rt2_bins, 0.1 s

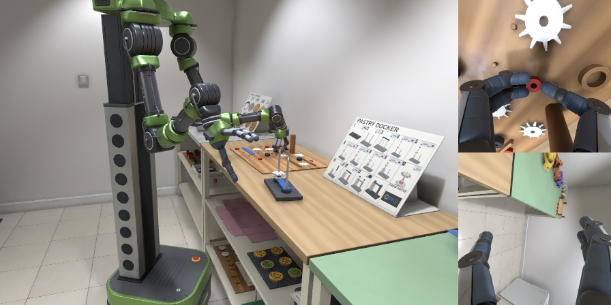R 533 -537 227, 74 -50 -45, 37 -25 89, 126, tips 0 -75 146, 12 74 147, -12 74 147. L 585 365 9, 0 -1 -100, 48 88 -1, 13, tips 0 16 129, 12 -14 131, -12 -14 131. Base. Camera 691 -1395 482, -22 94 -26, 97 23 1

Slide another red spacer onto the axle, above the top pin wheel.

0 128 128 128 128 128 128 0 128 128 128 128 128 128 128 128 128 128 128 129 128 128 128 255 128 127 128 128 128 128 128 128 128 128 128 128
